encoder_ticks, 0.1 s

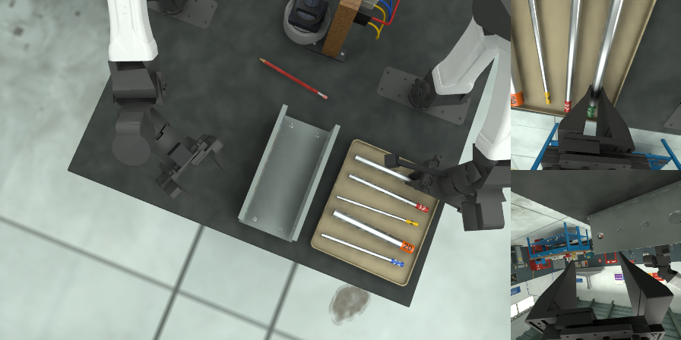R joints 22 5 119 6 51 -30, 418 -56 112, 31 81 -50, -94 34 -2, 75. L joints -25 -11 139 50 85 62, 251 330 19, 6 -7 -100, -100 4 -6, 15. Camera 470 66 982, -12 -5 -99, -37 93 0
2300,2104,3398,2120,2624,1711,75,1761,1925,3630,2620,3013,2758,15

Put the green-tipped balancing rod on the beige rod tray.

2300,2104,3398,2120,2624,1711,75,1760,1927,3631,2613,3013,2758,35
